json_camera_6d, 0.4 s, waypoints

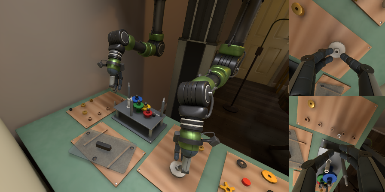R -143 -38 665, -5 85 53, 19 -51 84, 12, tips 0 -15 146, 12 14 146, -12 14 146. L 120 219 438, -6 84 54, -14 52 -84, 17, tips 0 18 145, 12 -17 147, -12 -17 146. Base. Camera 459, 6 -85 -53
{"right": {"position": [-0.143, -0.038, 0.665], "rotation": [-0.980, -0.145, 0.139, 0.194, -0.513, 0.836], "gripper": 0.012, "thumb": [0.000, -0.015, 0.146], "index": [0.012, 0.014, 0.146], "middle": [-0.012, 0.014, 0.146]}, "left": {"position": [0.120, 0.219, 0.438], "rotation": [0.988, 0.124, -0.092, -0.144, 0.524, -0.840], "gripper": 0.017, "thumb": [0.000, 0.018, 0.145], "index": [0.012, -0.017, 0.147], "middle": [-0.012, -0.017, 0.146]}, "base": [0.000, 0.000, 0.000]}

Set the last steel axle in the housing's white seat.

{"right": {"position": [-0.157, 0.043, 0.731], "rotation": [-0.979, -0.152, 0.138, 0.197, -0.514, 0.835], "gripper": 0.013, "thumb": [0.000, -0.016, 0.145], "index": [0.012, 0.015, 0.146], "middle": [-0.012, 0.014, 0.146]}, "left": {"position": [0.120, 0.220, 0.438], "rotation": [0.988, 0.124, -0.092, -0.144, 0.524, -0.839], "gripper": 0.017, "thumb": [0.000, 0.017, 0.145], "index": [0.012, -0.017, 0.147], "middle": [-0.012, -0.017, 0.146]}, "base": [0.000, 0.000, 0.000]}
